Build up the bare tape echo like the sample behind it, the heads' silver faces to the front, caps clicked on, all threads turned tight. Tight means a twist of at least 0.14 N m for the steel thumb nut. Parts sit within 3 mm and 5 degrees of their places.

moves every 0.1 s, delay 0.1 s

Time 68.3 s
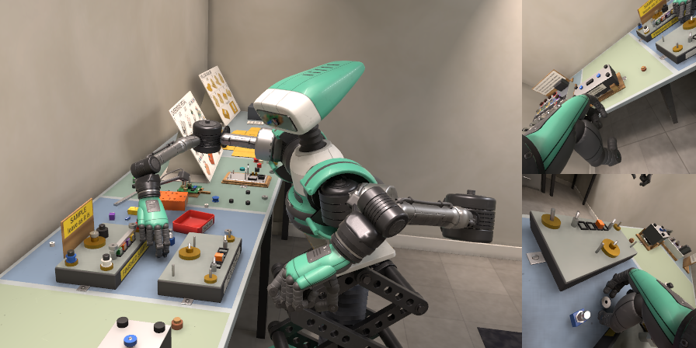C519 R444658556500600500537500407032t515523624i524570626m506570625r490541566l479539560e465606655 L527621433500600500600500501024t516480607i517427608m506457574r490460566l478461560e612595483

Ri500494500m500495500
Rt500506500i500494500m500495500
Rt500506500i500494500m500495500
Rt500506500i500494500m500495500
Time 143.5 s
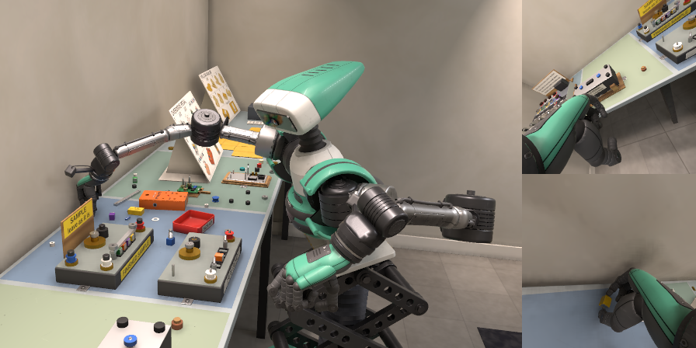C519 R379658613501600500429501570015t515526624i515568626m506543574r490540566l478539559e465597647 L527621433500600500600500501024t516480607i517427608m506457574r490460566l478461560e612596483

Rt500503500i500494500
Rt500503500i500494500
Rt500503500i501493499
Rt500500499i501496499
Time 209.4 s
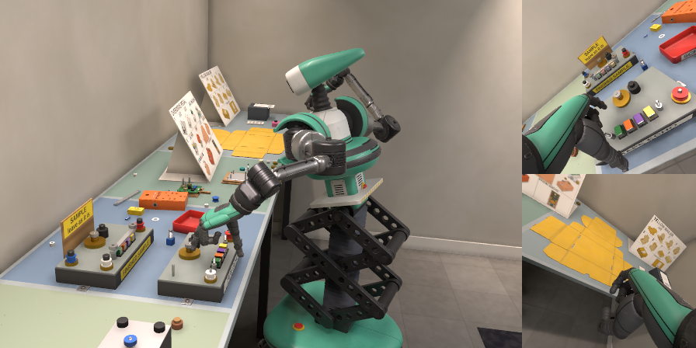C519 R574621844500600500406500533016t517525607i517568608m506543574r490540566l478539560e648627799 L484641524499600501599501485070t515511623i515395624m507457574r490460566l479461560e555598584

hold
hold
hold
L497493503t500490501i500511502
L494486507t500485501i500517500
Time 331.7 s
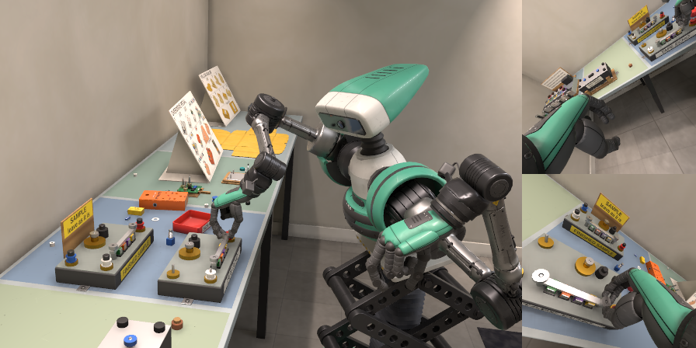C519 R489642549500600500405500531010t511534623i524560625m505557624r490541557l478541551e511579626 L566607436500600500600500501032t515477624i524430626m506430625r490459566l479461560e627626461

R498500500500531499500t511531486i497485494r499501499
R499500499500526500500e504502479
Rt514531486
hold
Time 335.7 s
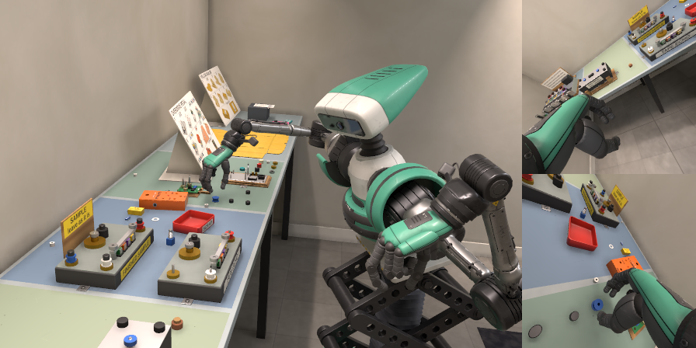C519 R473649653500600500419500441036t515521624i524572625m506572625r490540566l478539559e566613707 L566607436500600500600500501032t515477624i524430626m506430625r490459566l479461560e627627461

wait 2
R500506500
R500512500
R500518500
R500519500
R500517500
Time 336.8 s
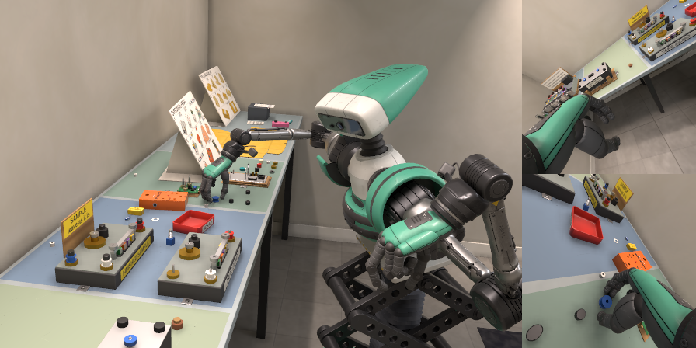C519 R473658653500600500419500441036t515521624i524572625m506572625r490540566l478539559e567613707 L566607436500600500600500501032t515477624i524430626m506430625r490459566l479461560e627627461

hold
Rt500505500i500496500m500495500
hold
Rm500495500
Rt500506500i500496501m500495500
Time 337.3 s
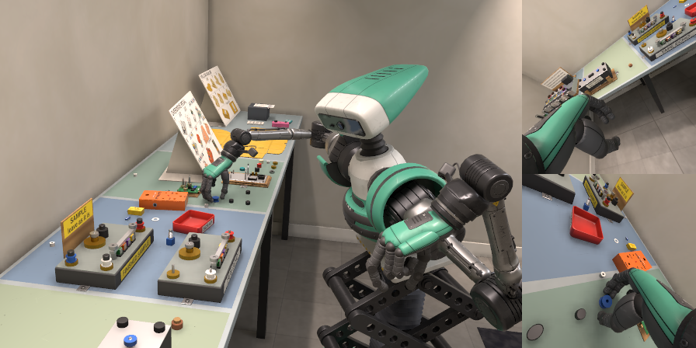C519 R473658653500600500419500441030t515523625i524569625m506568625r490540566l478539559e566613707 L566607436500600500600500501032t515477624i524430626m506430625r490459566l479461560e627627461

Rt500506500m500495500
Ri500496500m500495500
Rt500507500i500493500m500495500
Rt500506500m500495500
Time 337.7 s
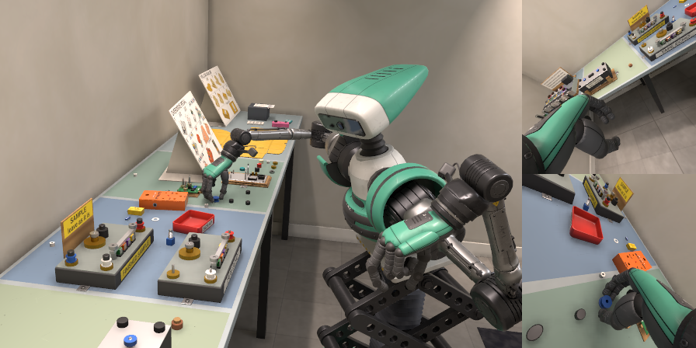C519 R473658653500600500419500441022t515526625i524565626m506562625r490540566l478539559e566613707 L566607436500600500600500501032t515477624i524430626m506430625r490459566l479461560e627627461

Rt500507499i500494500m500495500
Rt500509499i499493500m500495500
Rt500505499i499493500m500495500
Rt500506499i499497499m500498499
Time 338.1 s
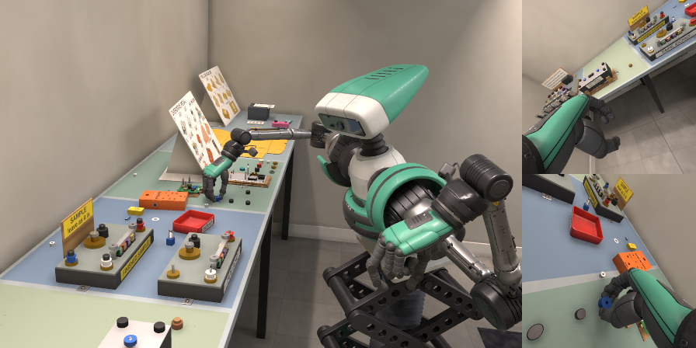C519 R473658653500600500419500441014t515529625i524559626m506557626r490540566l478539559e566613707 L566607436500600500600500501032t515477624i524430626m506430625r490459566l479461560e627627461

Rt501512496i499496497m500496497r500500498l500500499
Rt502518494i499495496m500495496r500500497l501500497
R500498500t502518494i499493497m499493496
R500488499t501516495r500500497l501501497
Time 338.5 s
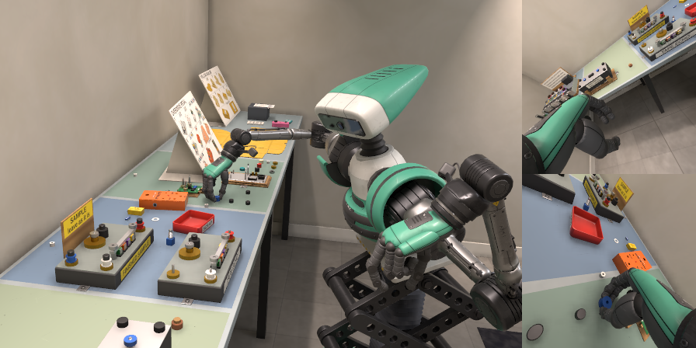C519 R473658653500600500419500441012t515531624i524558625m507557625r490540564l479539558e566613707 L566607436500600500600500501032t515477624i524430626m506430625r490459566l479461560e627627461

R499477496500499500500t501514496i498492498m499492496r500500497l501501497
R499469492i498491497
R499465484500499500500r500500497l500500498
R498463473500498500500r500501497l500500498
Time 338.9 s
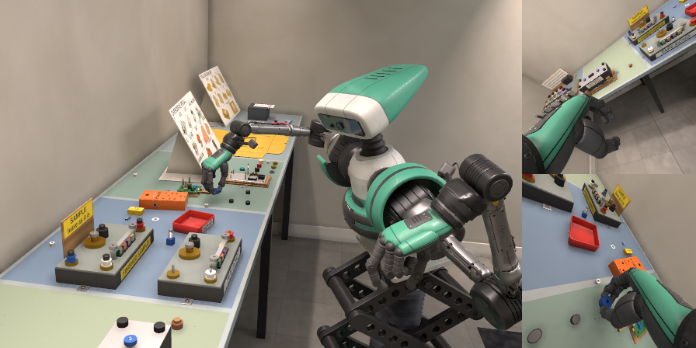C519 R473649651500600500420500440010t515532624i525558626m506557625r490540561l479540554e565612707 L566607436500600500600500501032t515477624i524430626m506430625r490459566l479461560e626627461

R497465462500497500500
R496469452500497500500r500501498l500501498
R496476443500497500500e463474485
R496483436500497500500e460469480 Le503498501
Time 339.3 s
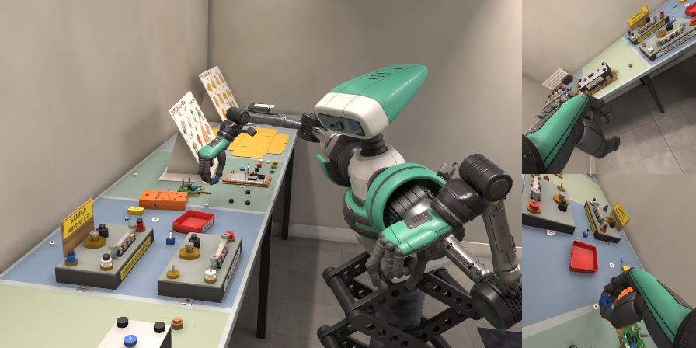C519 R471636635500600500422500437010t515532624i525558625m506557625r490541558l479540552e555607704 L566607436500600500600500501032t515477624i524430626m506430625r490459566l479461560e627627461

R496488433499497500500r500501499l500501499e460467475
R496495432499497500500
R495497430499496500500
R495499430500496500500t502514496r499501499
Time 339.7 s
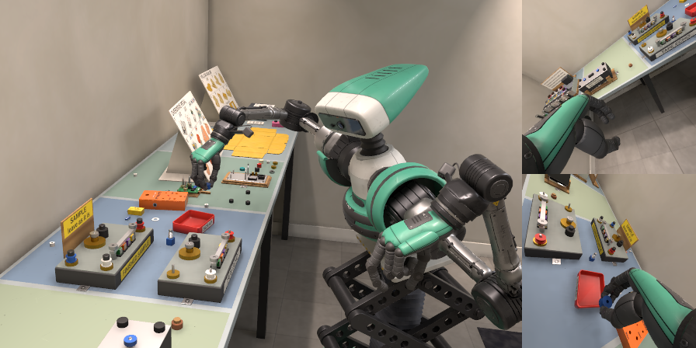C519 R469632608500600500425500434010t515532624i525558625m506557625r490542557l478541551e538594695 L566607436500600500600500501032t515477624i524430626m506430625r490459566l479461560e627626461

R495499430500496501500e462479455
R495499429499496501500e466480451
R495500429499496501500e469483446
R495500430499496500500e472488443
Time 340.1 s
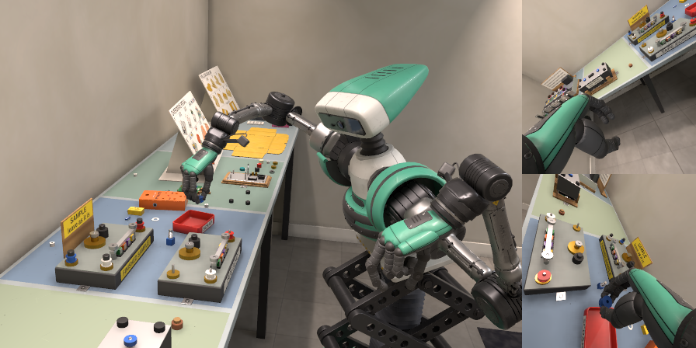C519 R467631580500600500429500430010t515532624i525558625m506557625r490542556l478542551e522585677 L566607436500600500600500501032t515477624i524430626m506430625r490459566l479461560e627626461

R495500430500496500500e476492440
R495499430499496501500e481495439
R495501430499496501500e485500436
R494500430499497501500e490503434
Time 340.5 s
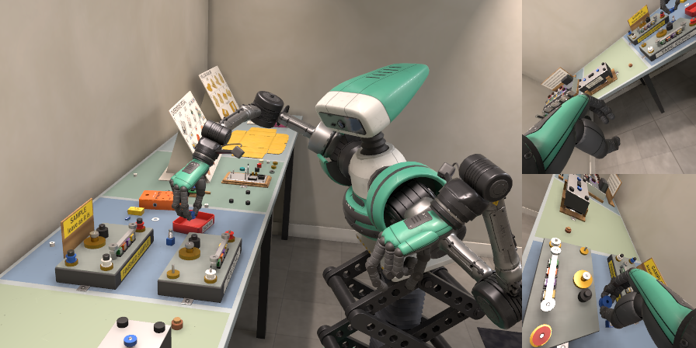C519 R465631552501600500433501426010t515532624i525558625m506557625r490542556l478542551e512581653 L566607436500600500600500501032t515477624i524430626m506430625r490459566l479461560e628626461

R494500432500497501500e495506434
R495499434499497501500e501509434
R496502441499498501500
R496506450499498501500
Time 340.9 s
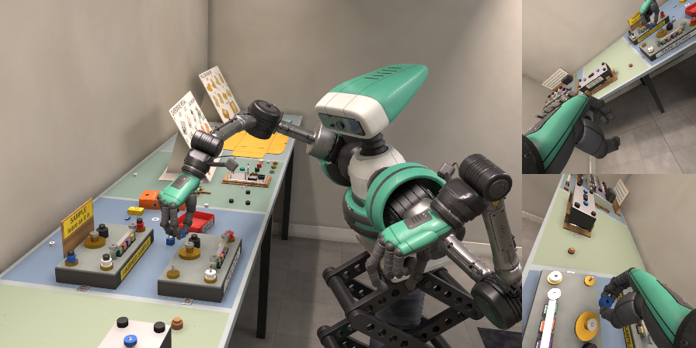C519 R462631525501600500437501423010t515532624i525558625m506557625r490542556l478542551e509583626 L565607436500600500600500501032t515477624i524430626m506430625r490459566l479461560e627626461

R496510464e505521459
R496512478e503520476
R496512490e500517488
R498508497i497491497m500492496r500501499e498512496
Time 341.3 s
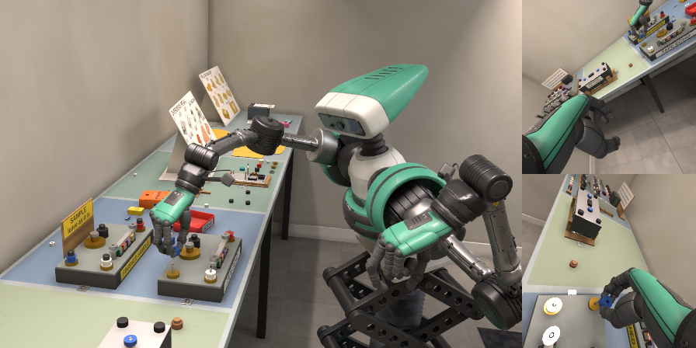C519 R461636511501600500438500422010t515532624i525558625m506557625r490542556l478542551e511591609 L565607436500600500600500501032t515477624i524430626m506430625r490459566l479461560e627626461

R499505500
hold
hold
hold
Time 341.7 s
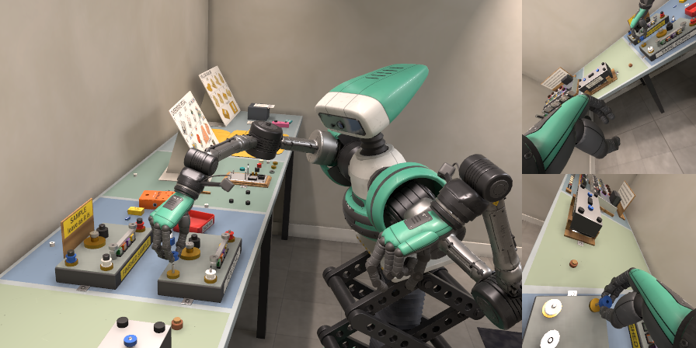C519 R461637511500600499438500422011t515532624i524558625m506557625r490543556l478542551e510594608 L565607436500600500600500501032t515477624i524430626m506430625r490459566l479461560e627626461

hold
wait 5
R500501500500500502500
R501502499500500504500e498503502
R502503498500500505500e498504504
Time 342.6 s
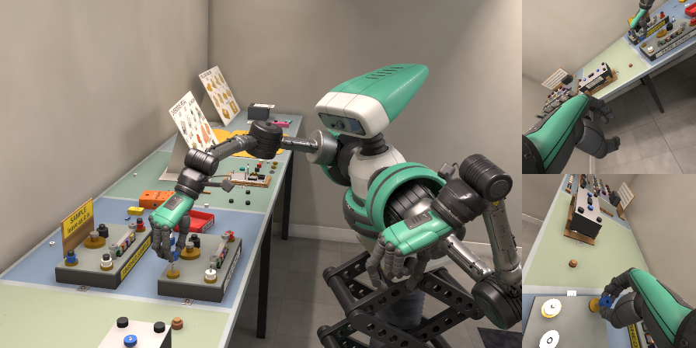C519 R461638511498600499438499422010t515532624i524558625m506556625r490543556l478542551e510594608 L565607436500600500600500501032t515477624i524430626m506430625r490459566l479461560e627626461

R502504498500500505500e498505503
R500504499
R500503499
R500503500
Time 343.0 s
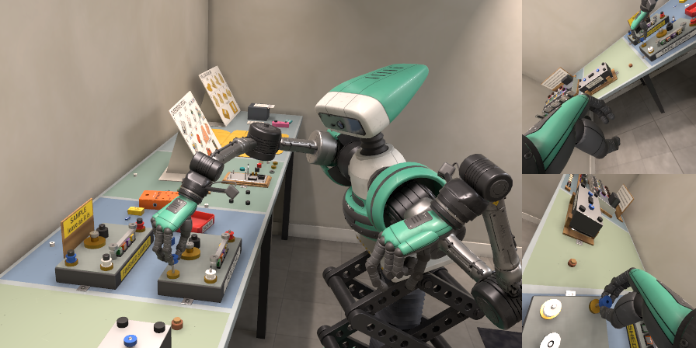C519 R461639510493600500438495422010t515532624i524558625m506556625r490543556l478542551e510596609 L565607436500600500600500501032t515477624i524430626m506430625r490459566l479461560e627626461

R501504500
R500504501
R500504500
hold
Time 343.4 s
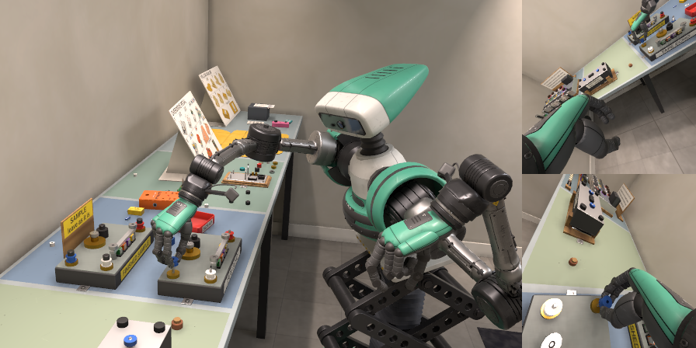C519 R461641510493600499438495422010t515532624i524558625m506556625r490543556l478542551e509596609 L565607436500600500600500501032t515477624i524430626m506430625r490459566l479461560e627626461

Rt501513497
hold
hold
R500505501
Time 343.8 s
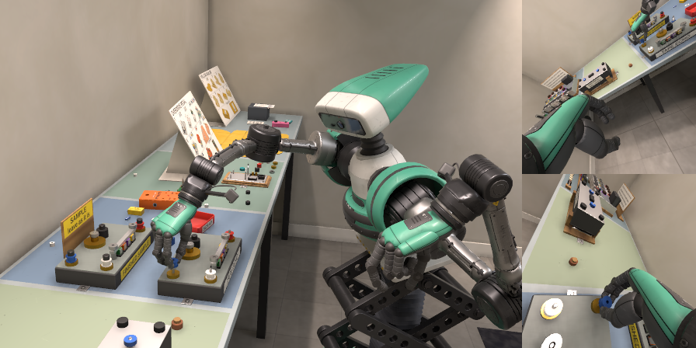C519 R461641510493600500438495422011t515532625i524558625m506556625r490543556l478542551e509597609 L566607436500600500600500501032t515477624i524430626m506430625r490459566l479461560e627626461

R500510501
R500513501e497512502
R500510500e498514502
R500507500e499509501
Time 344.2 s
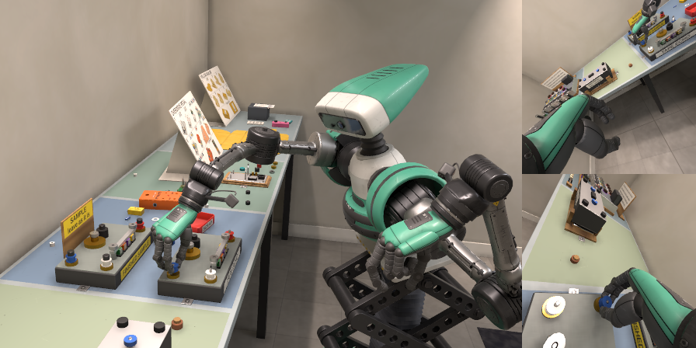C519 R461645510493600499438495422011t515532625i524558625m506556625r490543556l478542551e509599609 L566607436500600500600500501032t515477624i524430626m506430625r490459566l479461560e627626461

hold
hold
hold
hold
R500501501t500507498i499496498m500496498
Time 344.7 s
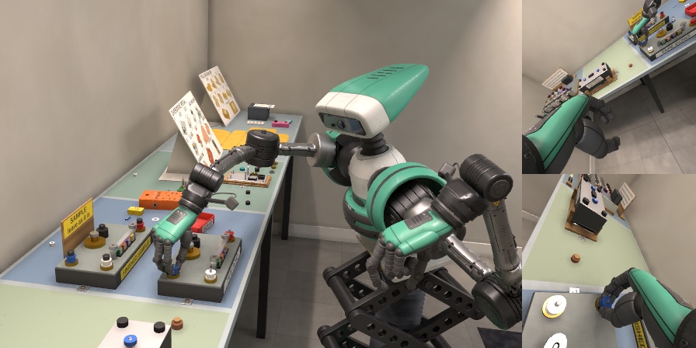C519 R461646510493600499438495422011t515531625i524558625m506556625r490543556l478542551e509601610 L566607436500600500600500501032t515477624i524430626m506430625r490459566l479461560e627626461

R500500501t500501500i500500501m500500501
Rt500499500i500501500m500501500
Rt500498500i500501500m500502500
Rt500498500i500502499m500503499
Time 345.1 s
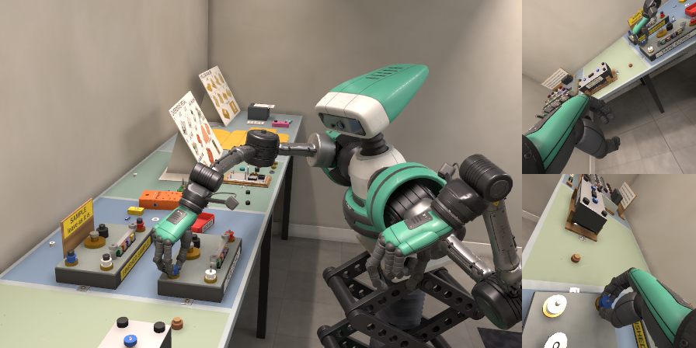C519 R461646510493600499438495422013t515530625i524560626m506557626r490543556l478542551e509601610 L566607436500600500600500501032t515477624i524430626m506430625r490459566l479461560e627626461

R500498500t500497500i500503500m500503500
R500493500t500492500i500510500m500511500r500499504l500499503
R501486500i499511499m500511500
R501481500t500496500i500507500r500498507l501498506
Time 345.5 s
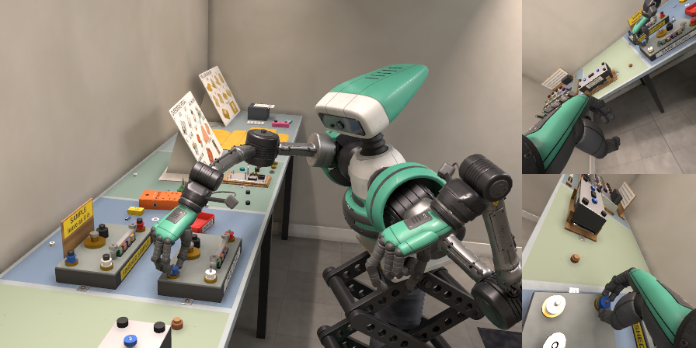C519 R461644510493600500438495422025t515525625i524566626m506564625r490542558l478541552e509601610 L565607436500600500600500501032t515477624i524430626m506430625r490459566l479461560e627626461

R500480500m501504500r500500504
R500487500r500501503l500500503
Rr500500502l500500502
Rr500500502l500500502
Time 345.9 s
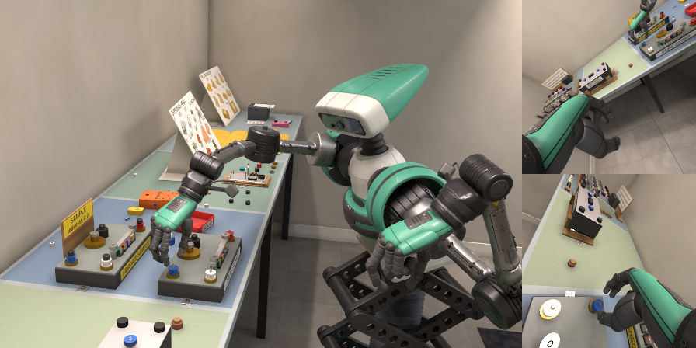C519 R461638510493600500438495422033t515523625i524571626m506571625r490542563l478540557e509598609 L566607436500600500600500501032t515477624i524430626m506430625r490459566l479461560e627626461

hold
Rr500499501
Ri500502500m500499500
Rt500492501i499510502m499492496
Rt499480501i496523501m498476477r500500501
Rt500470499i495527499m499476462r500500501
Rt500472497i494525496m499484460
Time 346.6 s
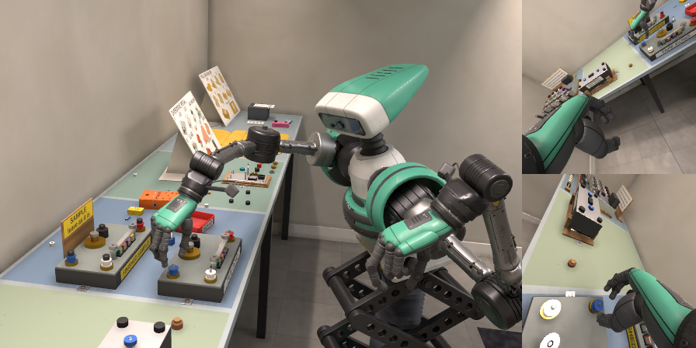C519 R461638510493600500438495422040t515515626i523581627m507560619r490541565l478540559e509598609 L565607436500600500600500501032t515477624i524430626m506430625r490459566l479461560e627626461

Ri496515497m500496474
Ri495507498m501498489
Rm501499494
Ri498500500m501499496
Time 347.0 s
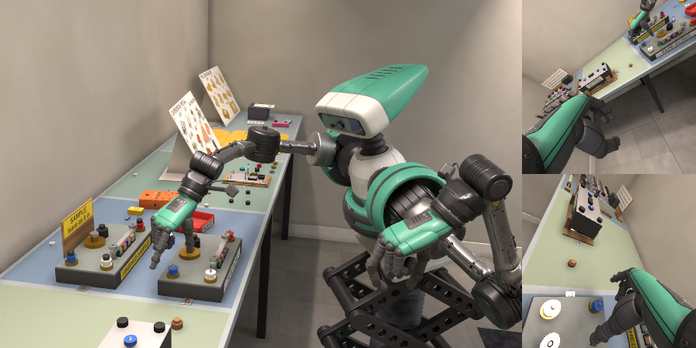C519 R461638510493600500438495422072t515488623i517606624m505544579r490541566l478540559e509598609 L566607436500600500600500501032t515477624i524430626m506430625r490459566l479461560e627626461

R501496502t500505502i499495502
R501489505t500511502i500489502
R502484512t500512501i500489501
R503485521500501500500t500512500i500488498
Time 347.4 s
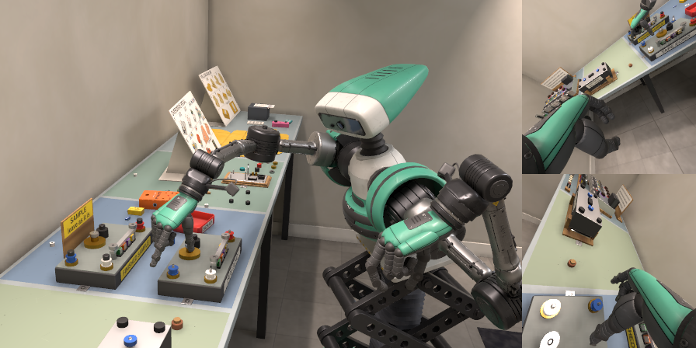C519 R461637511493600500438495422066t515491624i515601625m506543575r490541566l478540559e509597610 L565607436500600500600500501032t515477624i524430626m506430625r490459566l479461560e627626461

R505490533i500489492e491491537
R506494543500502499500i500487485e491492548
R508497553500502499500t500500497i501489484e493494558
R509499561500503499500t500504494i501490490e496498563
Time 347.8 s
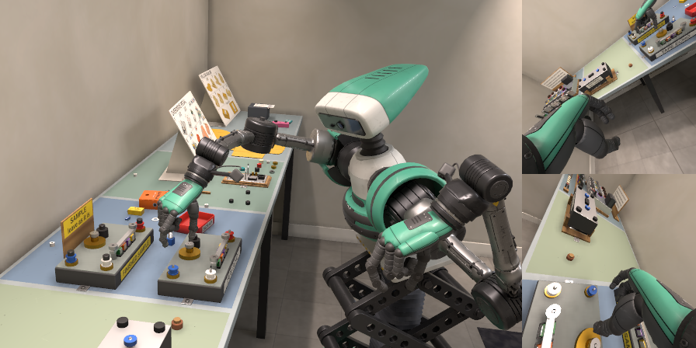C519 R463632522493600499437495423044t515504625i515583618m506543575r490541566l478540559e506594623 L565607436500600500600500501032t515477624i524430626m506430625r490459566l479461560e627626461

R510499566500503499500t501510486i502490496e501499565
R511501569500503498500t501511484i501494500e507502567
R511500570500503498500t501510487i501495500e513504566
R511500571501504498500t501509494i500497500e519505565
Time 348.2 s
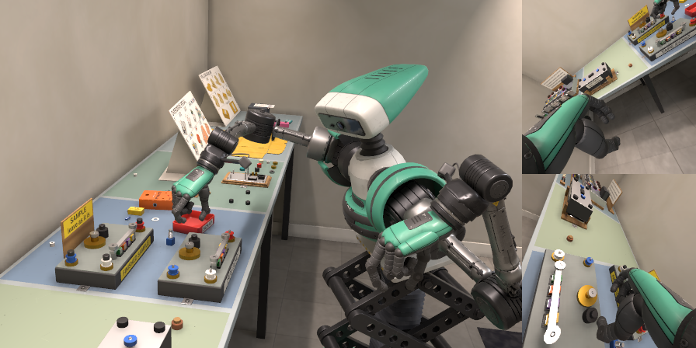C519 R467632547494600499433495426029t516514613i517571608m506543575r490541566l478540559e507593649 L565607436500600500600500501032t515477624i524430626m506430625r490459566l479461560e627626461

R511500571501504498500t501510498e525506563
R511500571501504498500t500503499i501494498m500500499r500500499e531507561
R511500571501504498500t499498500i500499500r500499500e536508557
R511500571501504498500t500501500
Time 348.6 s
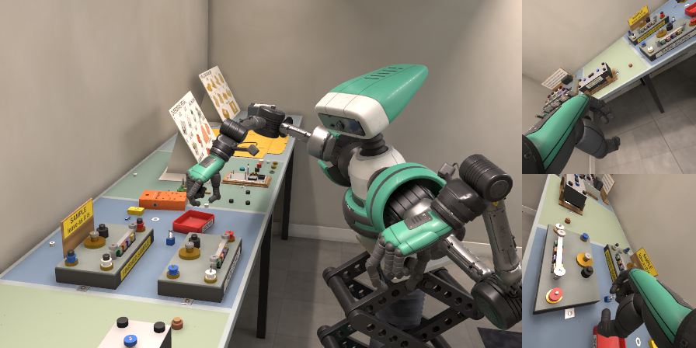C519 R472632575495600499429496429017t517524607i517568608m506543575r490541566l478540559e517596675 L565607436500600500600500501032t515477624i524430626m506430625r490459566l479461560e627626461

R511500571500504498500t500503499i500499499
R511500571500504498500t501510497i501492496m500500497r500501498l501500498
R511501571501503498500t501502500i500501500m500500501r500501500l501499501
R511503571501503498500t500500501m500500501r500500501
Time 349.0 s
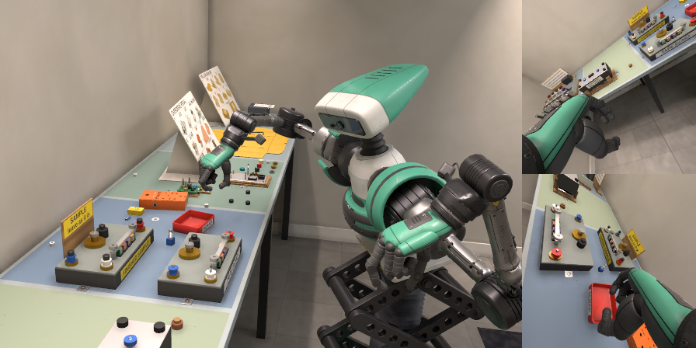C519 R477632603497600499425496434013t517526606i518564606m506543573r490540565l478540559e536601695 L565607436500600500600500501032t515477624i524430626m506430625r490459566l479461560e627626461

R510505570501503498500
R510509568500504498500
R509515563500503498500
R509523556501503499500e547512510
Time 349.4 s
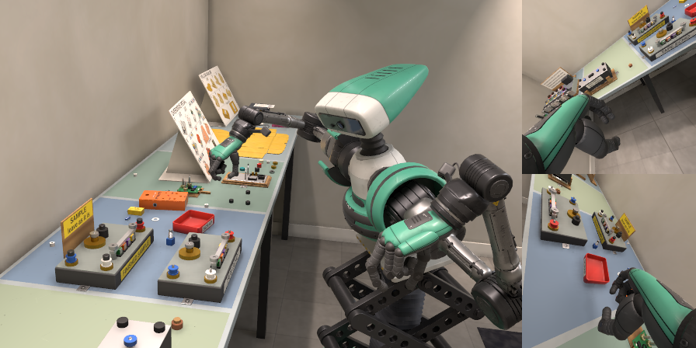C519 R482634631498600499422498437015t517526607i517568607m506543574r490540566l479539560e559607706 L566607436500600500600500501032t515477624i524430626m506430625r490459566l479461560e627626461

R507529545501502499500e536512505
R505533532
R503532521500501499500
R502529512
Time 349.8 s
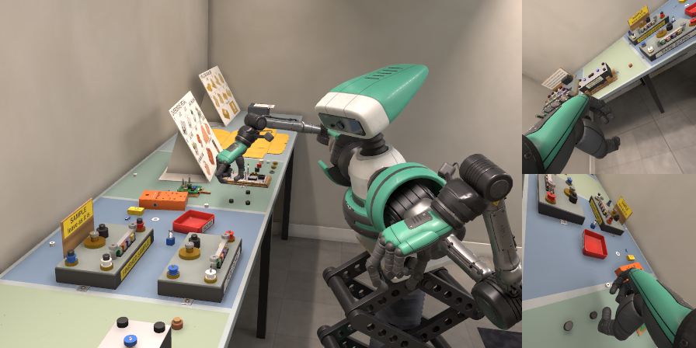C519 R485645649499600499420499439015t517526607i517568607m506543574r490540566l479539560e575611708 L566606436500600500600500501032t515477624i524430626m506430625r490459566l479461560e627626461

R501521505
R500512502
R500505500
R500501500
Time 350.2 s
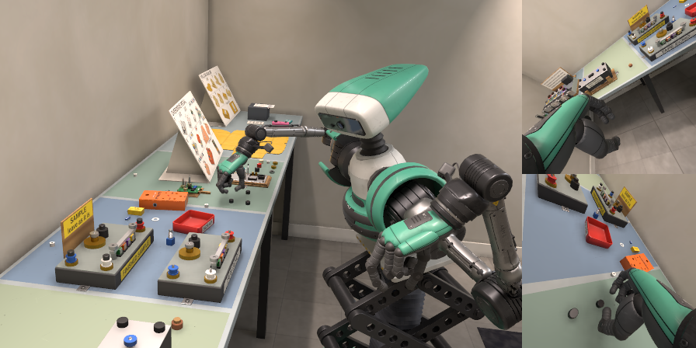C519 R486654652500600499420500440015t517526607i517568607m506543574r490540566l479539560e578611708 L565607436500600500600500501032t515477624i524430626m506430625r490459566l479461560e627626461

hold
hold
R500500500
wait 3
R500509500
R500518500
